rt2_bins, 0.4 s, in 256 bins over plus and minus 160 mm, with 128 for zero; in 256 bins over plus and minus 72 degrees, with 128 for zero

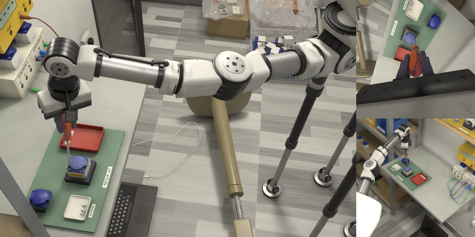R 968 1 253, 17 -2 -99, 95 26 16, 22. Base. Camera 883 661 1066, -18 -59 -79, -96 29 0

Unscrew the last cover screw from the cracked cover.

0 129 128 128 117 135 209 255 128 128 128
